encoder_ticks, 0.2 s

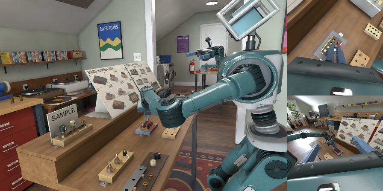R joints 14 50 45 144 -72 74 -3, 314 -231 414, 65 75 -13, 76 -63 13, 110. L joints 68 38 -75 96 -100 56 -11, 528 51 93, 26 -56 -79, -91 -42 1, 8. Torso joints 386. Base. Camera 127 990 458, 40 -89 -23, -92 -40 -5
2212,2618,2562,3684,1229,2894,2017,110,2820,2477,1195,3142,909,2681,1922,8,386,0,0,2048

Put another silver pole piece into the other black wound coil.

2212,2618,2562,3684,1229,2894,2016,110,2816,2446,1196,3072,921,2672,1875,0,386,0,0,2048
